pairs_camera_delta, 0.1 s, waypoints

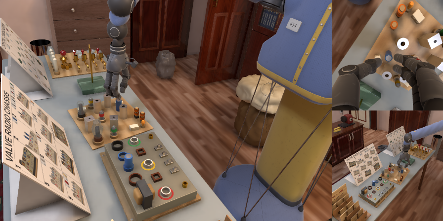R -200 -81 1092, -8 83 55, -42 48 -77, 27, tips 0 -26 177, 15 24 178, -15 24 178. Base. Camera 651, 8 -83 -55

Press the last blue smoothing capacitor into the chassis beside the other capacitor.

position x=-2 y=+16 z=+10 thumb thumb_x=+0 thumb_y=+0 thumb_z=+0 index index_x=+0 index_y=+0 index_z=+0 middle middle_x=+0 middle_y=+0 middle_z=+0 | base forward=+0 left=+0 turn_left=+0.1
